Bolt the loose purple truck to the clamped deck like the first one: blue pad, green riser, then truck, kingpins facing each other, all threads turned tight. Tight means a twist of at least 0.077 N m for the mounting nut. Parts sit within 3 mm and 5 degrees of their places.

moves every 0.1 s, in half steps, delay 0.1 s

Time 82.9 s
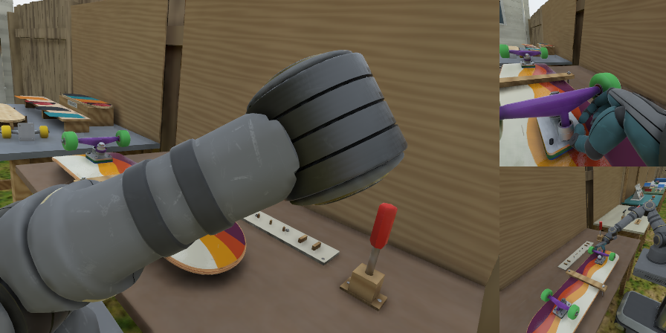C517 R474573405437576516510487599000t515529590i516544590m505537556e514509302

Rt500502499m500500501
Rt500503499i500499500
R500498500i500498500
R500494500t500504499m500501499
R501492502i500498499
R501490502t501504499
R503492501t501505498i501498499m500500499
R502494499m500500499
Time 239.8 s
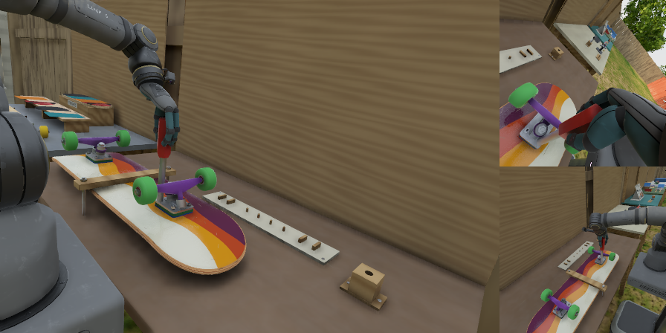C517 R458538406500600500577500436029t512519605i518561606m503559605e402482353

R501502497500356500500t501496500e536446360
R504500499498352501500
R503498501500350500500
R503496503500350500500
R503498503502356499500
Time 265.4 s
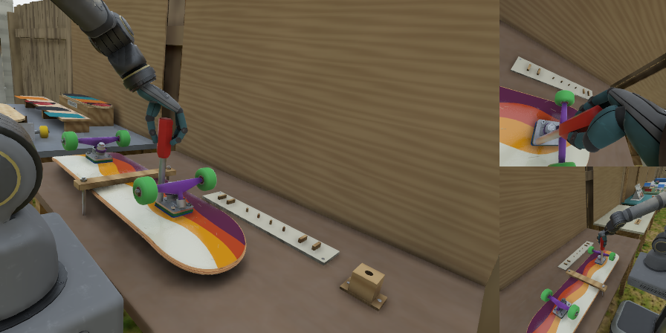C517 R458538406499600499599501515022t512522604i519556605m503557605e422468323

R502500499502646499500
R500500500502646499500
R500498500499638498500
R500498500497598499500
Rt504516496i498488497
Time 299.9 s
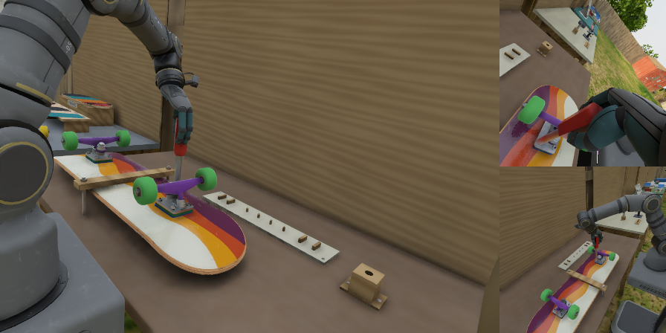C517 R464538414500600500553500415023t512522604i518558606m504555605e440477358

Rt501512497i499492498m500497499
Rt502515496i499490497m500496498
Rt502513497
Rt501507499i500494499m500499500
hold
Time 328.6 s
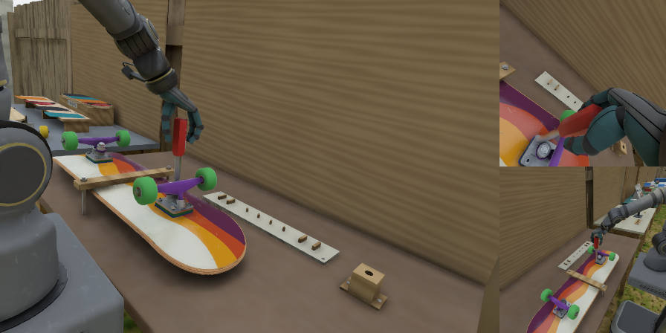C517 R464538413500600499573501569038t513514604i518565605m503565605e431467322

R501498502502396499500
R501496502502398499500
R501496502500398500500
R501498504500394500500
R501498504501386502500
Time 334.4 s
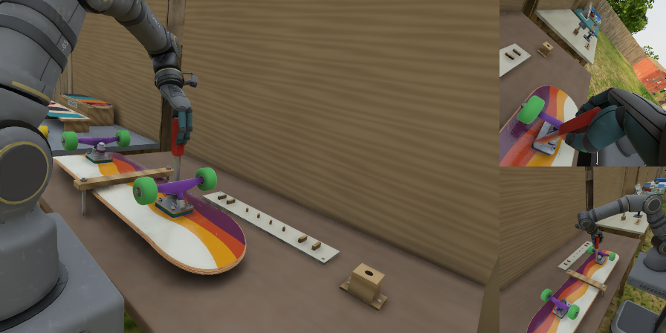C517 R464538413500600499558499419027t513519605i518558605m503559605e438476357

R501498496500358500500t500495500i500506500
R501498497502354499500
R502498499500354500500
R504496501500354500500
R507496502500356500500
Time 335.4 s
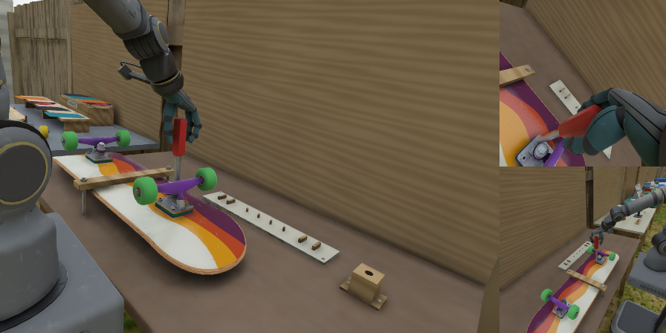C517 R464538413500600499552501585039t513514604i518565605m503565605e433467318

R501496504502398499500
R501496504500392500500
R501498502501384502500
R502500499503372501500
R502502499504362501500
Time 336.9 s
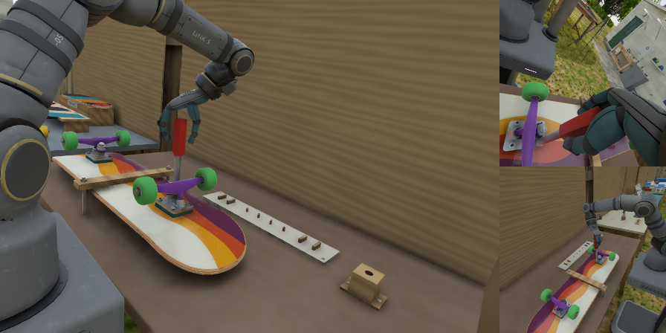C517 R464538413500600500401500487039t513514604i518565605m503565605e439479362

hold
R501498497500498500500t500503500i500498500m501497500
R501500497500494500500t500506500i500492500m501495500
R502500499500492500500i500496500m500495500
R502500499500492500500t499505500i500496500m500495500
R504498499500492500500t499504500i500496500m500495500
R503498497500500500500t500504500
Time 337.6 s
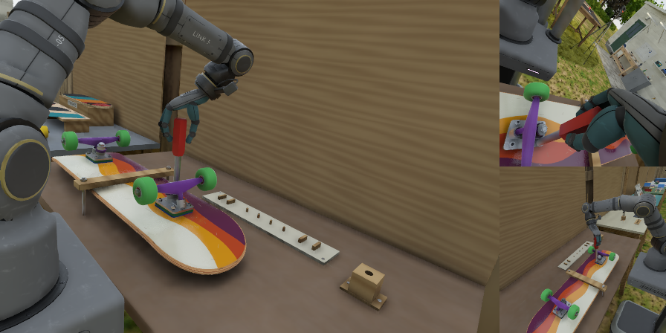C517 R464538413500600500401500483027t513520605i518559605m503559605e439480362

R501500497500542500500t500505499i499498500m500499499e489486481
R501502497500592500500t501511497i499495498m500497498
R499502498500630500500t502516495i499492497m500495498
R502500499500646500500
R501496502501650502500t501515496i500490498m500493498
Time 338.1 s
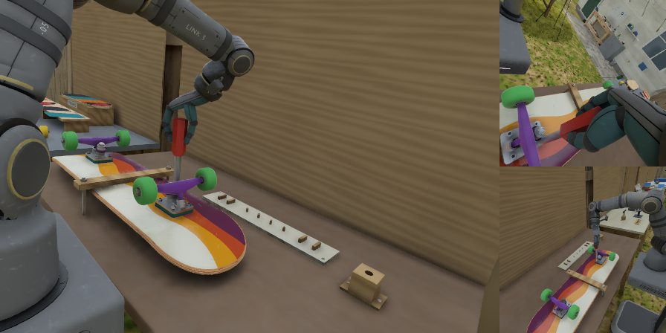C517 R464538413501600500406501534023t513522604i517557605m503558605e437475355

R501494504501648502500
R501496502501642502500
R503496501500632500500
R503496501504620499500
R505496502503610497500
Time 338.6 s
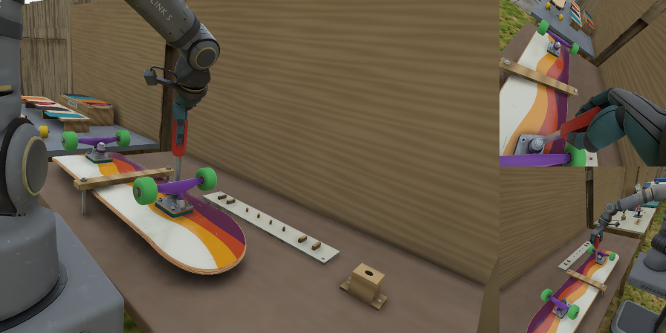C517 R464538413499600498482502598023t512522604i518556605m503557605e439467324

R505498502503604497500
R505498502502602499500
R504498501502606499500
R504498501502612499500
R502498499500624500500
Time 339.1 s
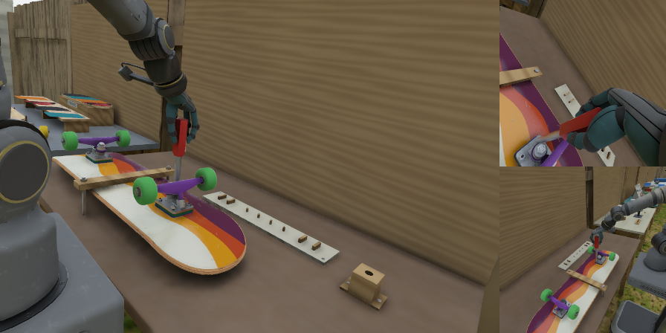C517 R464538413500600499556501583023t512522604i518556605m503557605e433467318

R500498500502636499500
R499498498501644497500
R499500498501648497500
R498500501501650497500
R498500501500650500500
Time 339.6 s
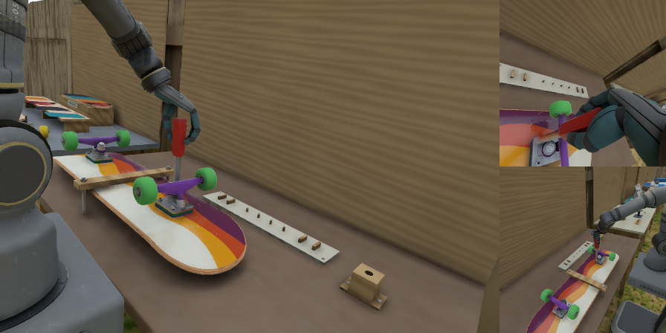C517 R464538413500600500600500497023t512522604i518556605m503557605e433468333

R501498502500650500500
R502498499498642501500e520550605
R504498499497600499500
R501498497497552499500
R501498497
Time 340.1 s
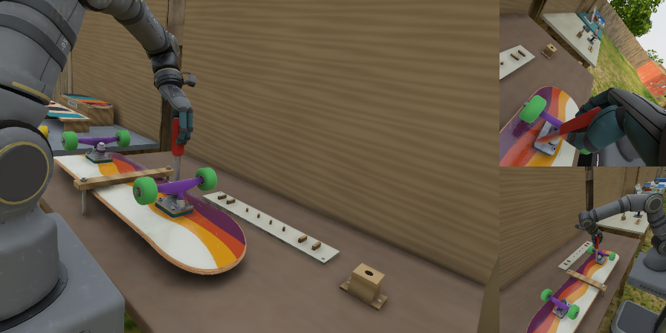C517 R464538413500600500555500416023t512522604i518556605m503557605e439476356

R501498497500504500500
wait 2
Rt501508498i500495499m500497499
R502498499500498500500t500501500i500499500m500499500
Rt500499500i500501500m500501500
R502498499500490500500t500499500i500502500m500502500
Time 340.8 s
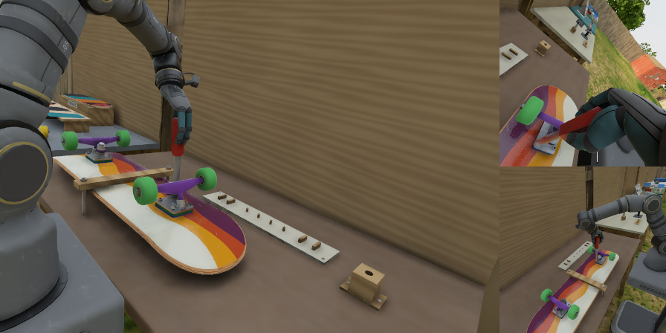C517 R464538413501600500552499415025t512520604i518557605m503558605e439477358

R501498497501452502500t500498500i500502500m500503500
R501500497501408502500t500498500i500503500m500503500
R501498496500372500500t500494500i500506500m500505500
R501498496500358500500
R501498497500354500500
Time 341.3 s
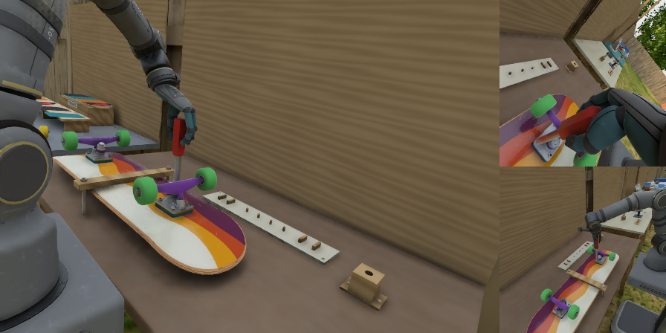C517 R464538413500600500588500453034t512516604i518563605m503563605e436473350

R502498499500354500500t501499500
R504496501500354500500
R505496502500356500500
R507496502502366499500
R505498502502378499500
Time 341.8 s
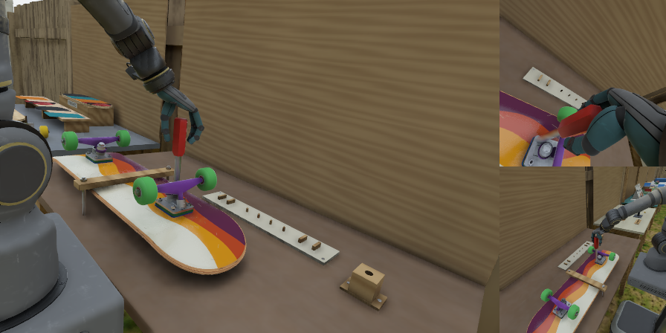C517 R464538413499600499584501555038t513514604i518565605m503565605e432467325

R503498503502388499500
R501498504502396499500
R501496504502398499500
R501496504502398499500
R501496502501392502500
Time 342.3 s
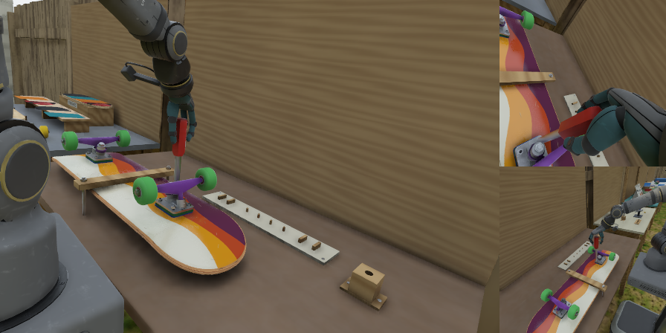C517 R464538413500600499519501598038t513514604i518565605m503565605e435467317

R501498502501384502500
R500500500503372501500
R502502499504362501500
R502502499504356501500e482534663
R504502499503354501500
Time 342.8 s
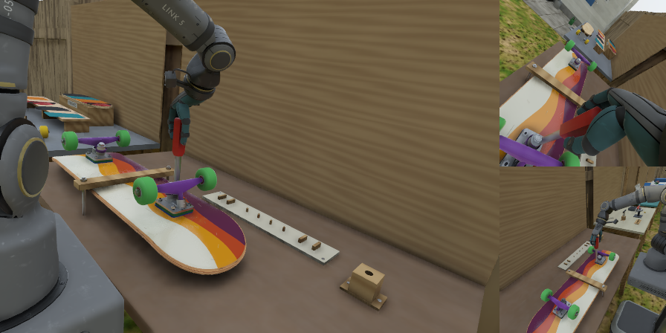C517 R464538413500600499435501576038t513514604i518565605m503565605e437468334

R501502497501352502500
R501502497499360503500
R501500497499400503500
R502500499499448503500
hold
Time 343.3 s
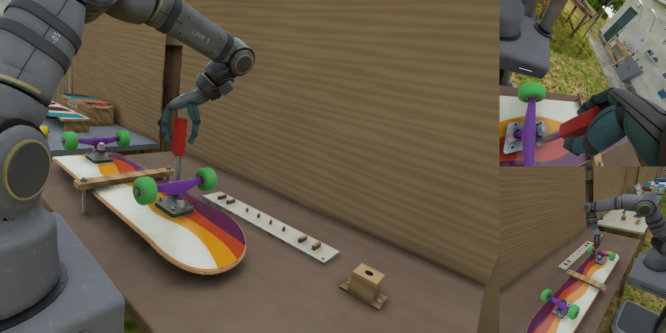C517 R464538413500600500400500491038t513514604i518565605m503565605e439478360

hold
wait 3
R501498497500498500500t500505500i500495500m500495500
hold
R501498497500496500500t500505500i500495500m500494500
Rt500504500i500494500m500494500
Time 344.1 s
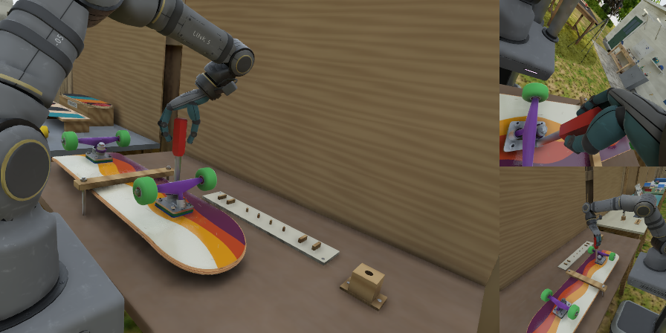C517 R464538413500600500401500487032t513517604i518561605m503561606e439479362

R502500499500496500500t500504500
R502500499500504500500t500501500
R502502499502546499500t500510497i499494498m500497498e488484477
R501502497502594499500t502521494i499488496m501494497
R501502497502630499500t502526491i499485495m501492497
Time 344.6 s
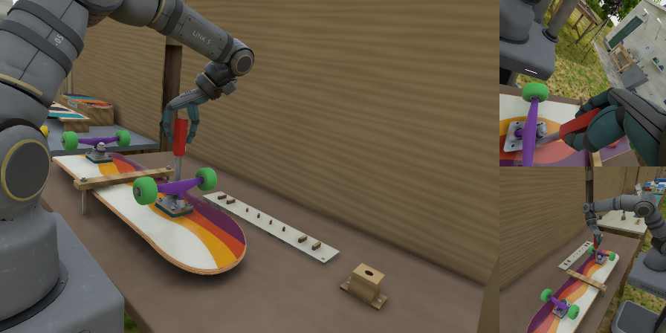C517 R464538413500600500400500492024t513520604i518556605m503556605e439479361

R500500500500644500500t503526491i499484495m500491497
R501498502501646502500t503526490i499484494
R501496504499646503500t504525491m500491497
R503496503500638500500t503522492i500486495m501492497
R503496503502630499500t503520494i500487496m501493498
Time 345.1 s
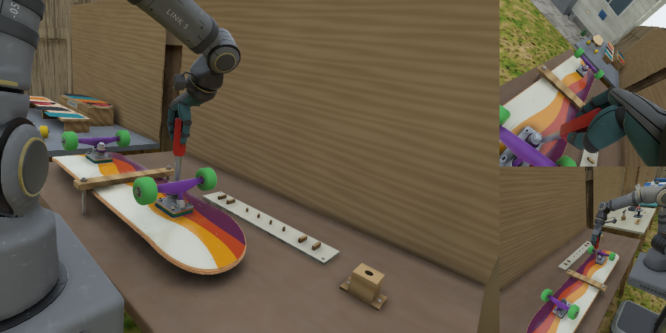C517 R464538413501600499440501580022t512522604i517556605m503557605e436468336

R503496503504618499500t502517495i500489497m500494498
R504498501504610499500t502515495i499491497
R504498501504604499500t502514496i499492497m500495498
R504498501502602499500t502513497i500492498m500496499
R504498501502604499500t502516495i500490497m501495498
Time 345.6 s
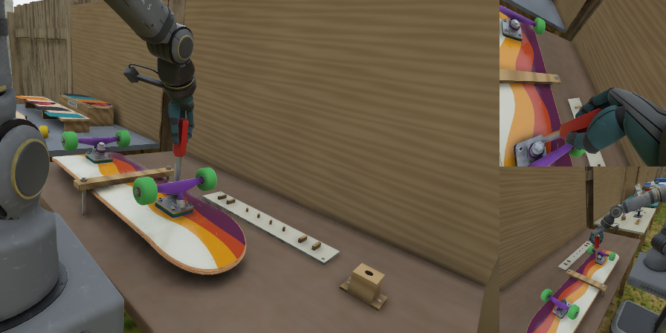C517 R464538413500600499523501597023t513521604i517556605m503556605e437468317

R504498501500610500500t502520494i500488497m501493498
R503498501500624500500
R500498500500636500500t502523492i499486495m500492497
R500498500501644497500
R500500500501648497500t502521493i499487496
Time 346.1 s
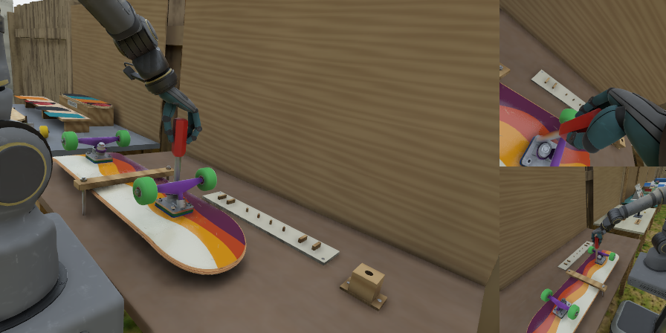C517 R464538413499600499588501548022t513521604i518556605m504557605e432467325

R498500501501648497500
R500500500499648498500t502520494m500493498
R500498500500648500500t502519495i500488497e520544618
R502498499498640501500t502517495i500489497m500494498
R502498499498600501500t502516495i500490497
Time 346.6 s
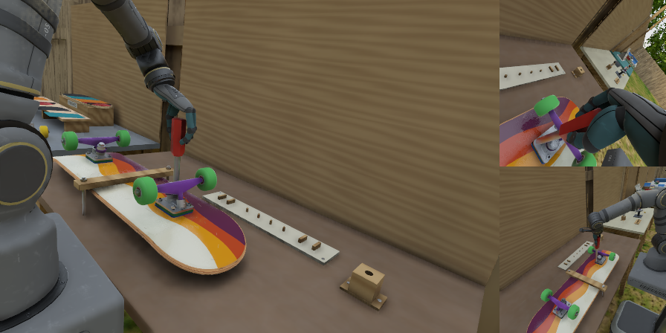C517 R464538413500600500583501445022t513521604i518556605m503557605e437472349

Rt502514496i499491497m500495498
Rt501513497i499492498
hold
R502498499500500500500t502515496i500491497
hold
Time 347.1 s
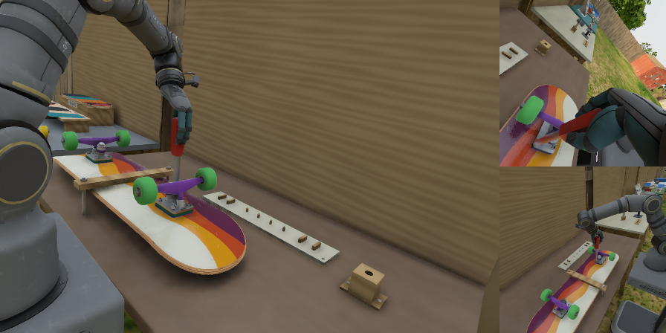C517 R464538413500600500552500414023t513521604i518556605m503557605e439477358

hold
Rt501508498i499495499m500497499
Rt499500500i499500500m500500501
R501498497500498500500t500499500i500501500m500501500
R501498497500490500500t500499500i500502500m500502500
R501500497500452500500t500498500i500502500m500502499
R499500498500408500500t500497500i500503500m500503500
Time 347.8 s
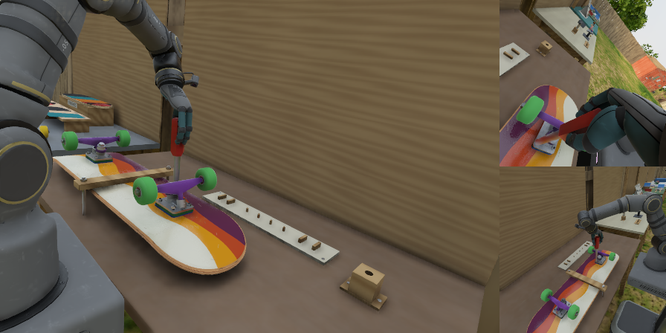C517 R464538413500600500555500416027t513519604i518558605m503559606e439477358

R499498498500374500500t500494500i500506500m500506500
R501498497502360499500t500496500
R503498497500356500500
R504496499500356500500
R504496501500356500500i500501500
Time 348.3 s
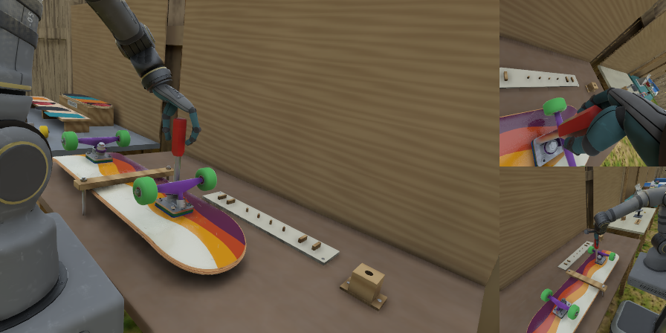C517 R464538413500600500600500493038t512514604i518564605m503565605e435469340

R505496502500358500500
R505496502502366499500
R505498502502376499500
R503498503502388499500
R501498502502396499500
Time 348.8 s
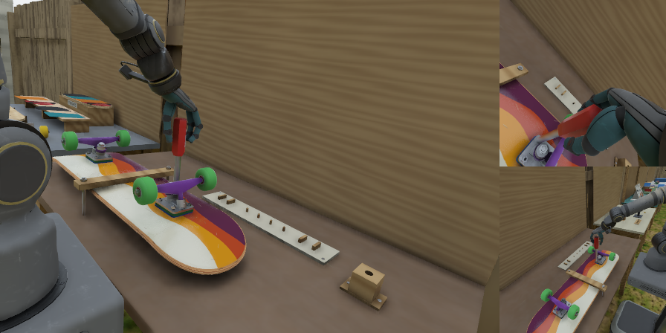C517 R464538413500600499560501580039t512514604i518565605m503565605e432467319

R501496502502398499500
R501496502502398499500
R501496504500394500500
R501498504500386500500
R501500502501374502500
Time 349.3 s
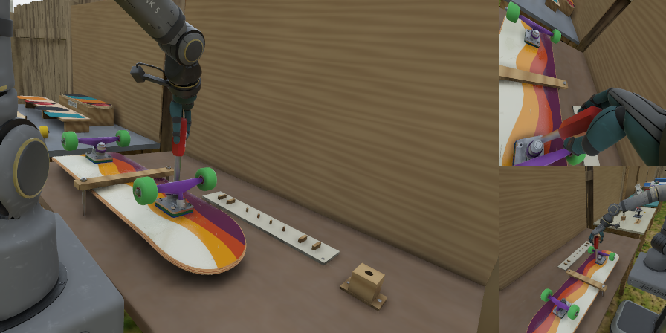C517 R464538413500600499489501599039t512514604i518565605m503565605e438467319

R502502499503364501500
R501502497504358501500e479532660
R503502497503356501500
R501502497501354502500
R502502499499362504500
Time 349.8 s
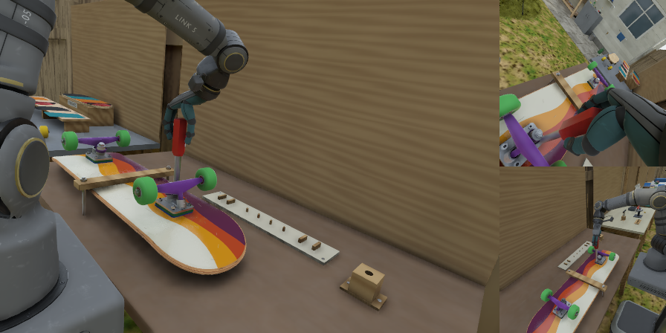C517 R464538413502600500411502545039t512514604i518565605m503565605e436471347

R502502499499402504500
R501500497499448503500
hold
R501498497500496500500
hold
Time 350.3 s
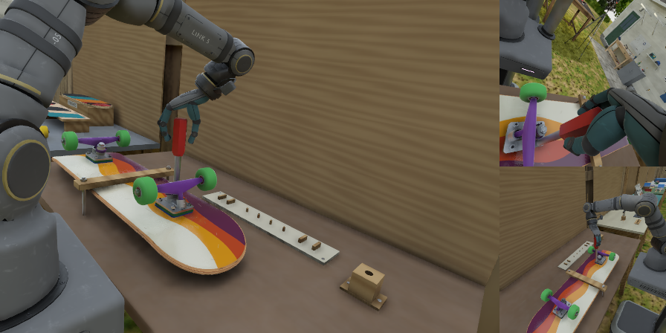C517 R464538413500600500400500492039t512514604i518565605m503565605e439479361

hold
R502500499500500500500t500506500i500494500m500495500
R502500499500498500500t500510500i500489500
R502500499500496500500t500505500i500495500m500494500
R502500499500496500500t500504500i500495500m500494500
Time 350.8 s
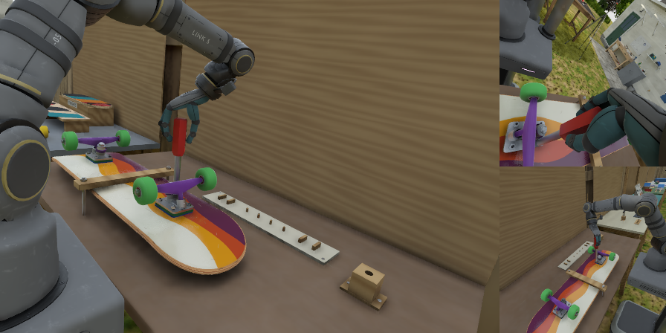C517 R464538413500600500400500491027t513520604i518558606m503561605e439479361

R502500499500496500500t500499500i500499500m500497500
Rt501511498i500492498m501498499
R502496499501500502500t502522493i499486495m501495497
R502494499501508502500t503530488i499481493m501492496
R502494499500528500500t503528489
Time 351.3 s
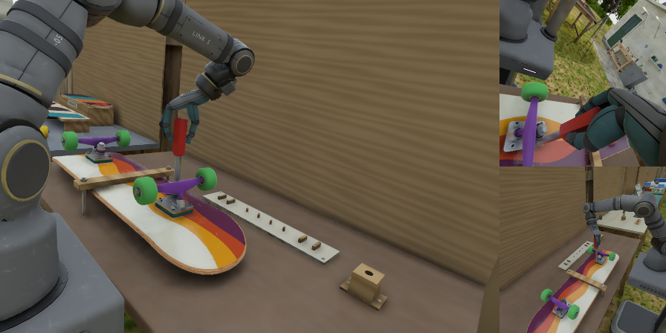C517 R464538413500600500401500489022t513522604i518556605m504557605e439479362

R502496499500550500500t503528489i499480493m500490497e488480472
R501498497500564500500
R499498498500570500500t503527489i500481493m500491497
R502498499500570500500t504525491i500482494
R502498499500570500500t504523491i500483494m500492497
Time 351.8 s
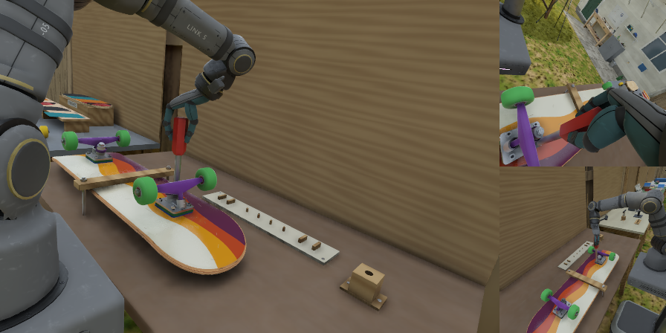C517 R464538413500600500404500527022t512522604i518556605m504557605e437476356

R502498499500572500500t504522492i499485495
R502498499500572500500t504520493i499486495m500493497
R501498497500572500500t504520494i499487496m500493498
R502498499502570499500
R502496499502570499500i499487496
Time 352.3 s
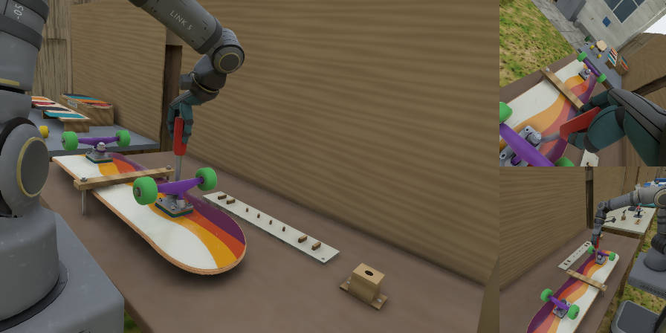C517 R464538413500600500431500572022t510522604i518555605m503558605e436470342

R502498499500566500500t507520494
R502498499500548500500
hold
Rt509518494i498488496m500494498
hold
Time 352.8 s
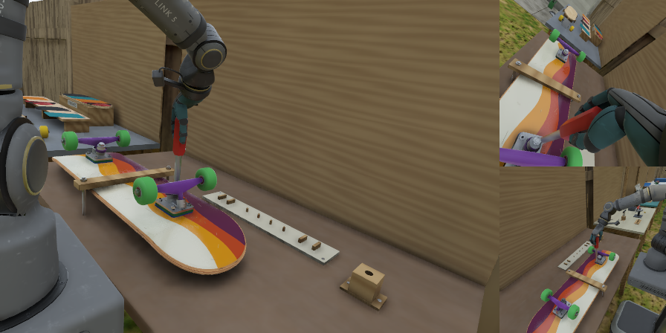C517 R464538413500600500461500592021t509522604i519555605m503557605e438467327

hold
Rt510519494i498487496
R502496499500504500500
R502496499500518500500
R502496499500530500500
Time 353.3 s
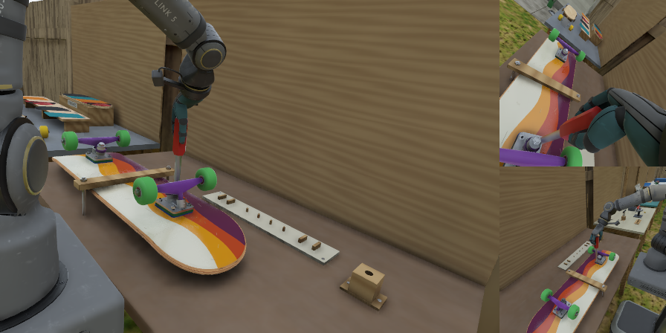C517 R464538413500600500461500592022t510522604i518556605m503557605e439467327

R502498499502528499500
hold
hold
Rt510519494
R503496501
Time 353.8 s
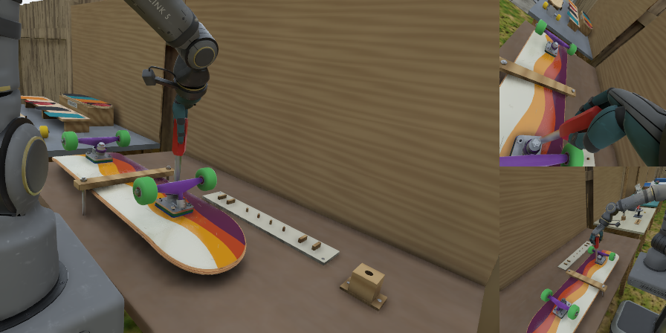C517 R464538413500600501474499597021t510522604i518556605m503557605e439467322

hold
hold
R502498499500518500500t510519494i499487496m501496498
R502498499500532500500
R502498499500532500500t510518494
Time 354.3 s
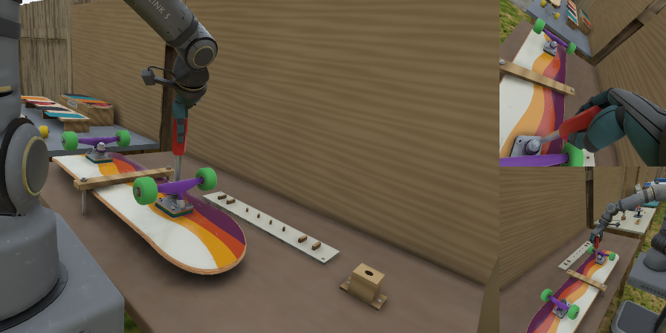C517 R464538413500600501478500598021t511522604i519556605m503556605e439467322

Rt510519494
hold
Rt511520493i498486495
hold
hold
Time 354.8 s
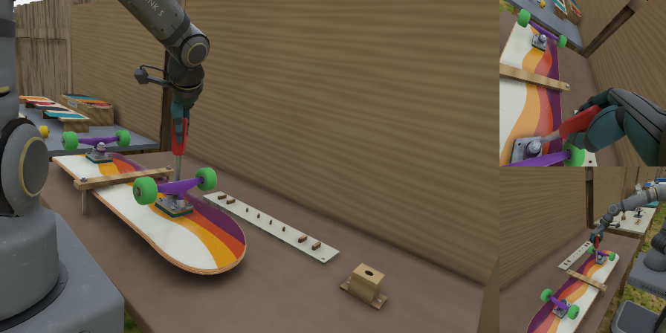C517 R464538413500600501489499599021t511522604i519556605m503556605e439467319

R502498499500514500500t511521493i498485495m500495499
R502498499500524500500
R502496499500524500500
hold
hold
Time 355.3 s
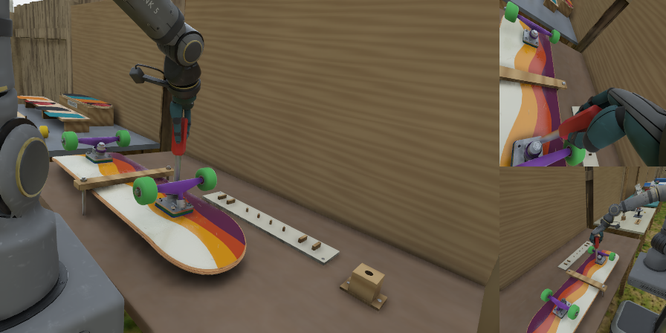C517 R464538413501600501499499600021t512522604i519556605m503556605e439468318

Rt511519494i498486496m500497499
hold
Rt511518494
R502498499500508500500t510517495i498487496
R502498499500520500500t510516495m500497499
R502498499500524500500
R502498499501520502500t509516495i498488496m500498499
